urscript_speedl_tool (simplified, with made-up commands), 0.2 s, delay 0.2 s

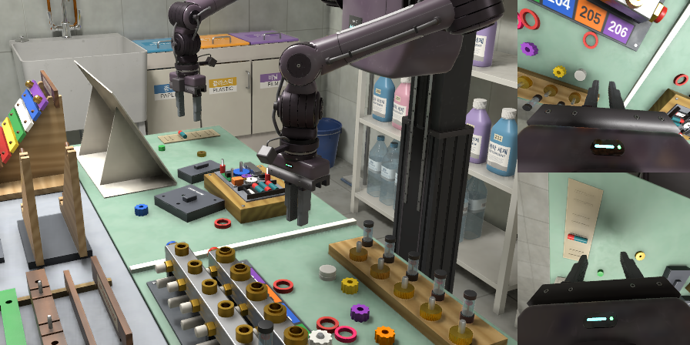R -203 521 1787, 0 100 -1, 72 -1 -69, 61. L 72 504 1062, 0 100 0, -67 0 74, 18. Base. Camera 613, 0 37 93, 100 0 0

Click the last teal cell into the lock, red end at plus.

right: speedl(in_tool([0.008, -0.085, 0.084, 0.02, 0.01, 0.43]), a=5)
right: rq_move(114)
left: speedl(in_tool([0.000, 0.002, 0.000, 0.00, 0.00, 0.00]), a=5)
left: rq_move(214)
set_base([0.000, 0.000, 0.00])
